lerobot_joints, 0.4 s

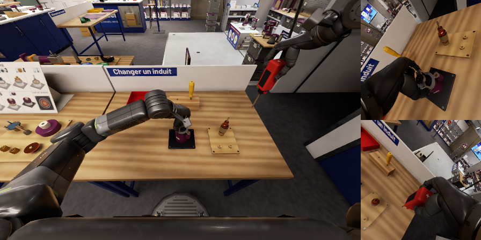R joints 95 65 -63 99 -97 86 -159, 485 -337 348, 0 0 -100, 98 22 0, 36, tips 16 21 124, 23 71 125, 6 72 125, -10 43 56, -22 41 51. L joints 60 26 -65 117 45 -82 39, 413 -9 127, 0 0 -100, -77 63 0, 34, tips 15 -12 124, 16 -79 125, 6 -44 64, -10 -41 57, -21 -40 52. Torso joints 367. Base. Head 0 50. Camera 71 -2 575, 64 0 -77, 0 -100 0
{"right_j1.pos": 95.1, "right_j2.pos": 65.0, "right_j3.pos": -63.4, "right_j4.pos": 99.4, "right_j5.pos": -96.8, "right_j6.pos": 86.0, "right_j7.pos": -159.0, "right_grip.pos": 37, "right_thumb_x.pos": 15.6, "right_thumb_y.pos": 20.6, "right_thumb_z.pos": 123.9, "right_index_x.pos": 23.3, "right_index_y.pos": 71.3, "right_index_z.pos": 125.4, "right_middle_x.pos": 5.5, "right_middle_y.pos": 71.5, "right_middle_z.pos": 124.7, "right_ring_x.pos": -10.3, "right_ring_y.pos": 43.0, "right_ring_z.pos": 56.3, "right_little_x.pos": -21.9, "right_little_y.pos": 41.4, "right_little_z.pos": 51.3, "left_j1.pos": 59.6, "left_j2.pos": 25.6, "left_j3.pos": -64.6, "left_j4.pos": 116.7, "left_j5.pos": 45.0, "left_j6.pos": -82.4, "left_j7.pos": 38.7, "left_grip.pos": 36, "left_thumb_x.pos": 15.1, "left_thumb_y.pos": -12.0, "left_thumb_z.pos": 124.1, "left_index_x.pos": 15.6, "left_index_y.pos": -79.2, "left_index_z.pos": 125.1, "left_middle_x.pos": 6.2, "left_middle_y.pos": -43.7, "left_middle_z.pos": 63.9, "left_ring_x.pos": -9.6, "left_ring_y.pos": -41.0, "left_ring_z.pos": 57.3, "left_little_x.pos": -21.4, "left_little_y.pos": -40.4, "left_little_z.pos": 52.3, "t1.pos": 367.2, "forward.pos": 0.0, "left.pos": 0.0, "turn_left.pos": 0.0, "pan.pos": 0.1, "tilt.pos": 50.0}

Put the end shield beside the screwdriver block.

{"right_j1.pos": 95.3, "right_j2.pos": 64.9, "right_j3.pos": -63.4, "right_j4.pos": 99.4, "right_j5.pos": -96.7, "right_j6.pos": 86.1, "right_j7.pos": -159.0, "right_grip.pos": 22, "right_thumb_x.pos": 18.1, "right_thumb_y.pos": 54.7, "right_thumb_z.pos": 112.8, "right_index_x.pos": 21.3, "right_index_y.pos": 54.4, "right_index_z.pos": 120.2, "right_middle_x.pos": 5.5, "right_middle_y.pos": 55.1, "right_middle_z.pos": 118.7, "right_ring_x.pos": -10.7, "right_ring_y.pos": 42.4, "right_ring_z.pos": 56.1, "right_little_x.pos": -21.4, "right_little_y.pos": 41.1, "right_little_z.pos": 51.6, "left_j1.pos": 60.6, "left_j2.pos": 25.4, "left_j3.pos": -63.9, "left_j4.pos": 117.1, "left_j5.pos": 46.2, "left_j6.pos": -83.5, "left_j7.pos": 38.8, "left_grip.pos": 20, "left_thumb_x.pos": 16.3, "left_thumb_y.pos": -33.1, "left_thumb_z.pos": 121.1, "left_index_x.pos": 17.4, "left_index_y.pos": -58.7, "left_index_z.pos": 121.2, "left_middle_x.pos": 6.2, "left_middle_y.pos": -44.7, "left_middle_z.pos": 63.1, "left_ring_x.pos": -10.6, "left_ring_y.pos": -42.0, "left_ring_z.pos": 56.4, "left_little_x.pos": -21.3, "left_little_y.pos": -40.9, "left_little_z.pos": 51.8, "t1.pos": 367.2, "forward.pos": 0.1, "left.pos": 0.0, "turn_left.pos": 0.0, "pan.pos": 0.1, "tilt.pos": 49.9}
